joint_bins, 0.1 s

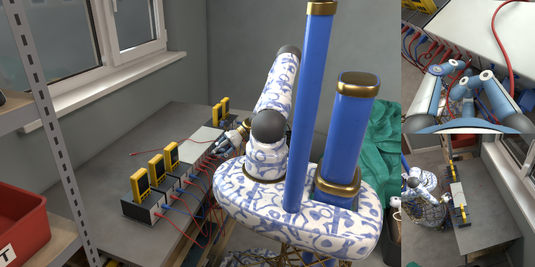R joints 89 57 23 121 45 46 -23, 344 -184 810, 60 60 -53, 21 -75 -62, 13, tips 0 -15 145, -18 -10 95, -6 4 145. Torso joints 529. Base. Camera -129 816 1501, 42 -78 -47, -89 -46 -4

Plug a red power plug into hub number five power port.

128 131 128 124 125 132 127 0 128 128 128 128 128 128 128 128 128 128 128 128 128
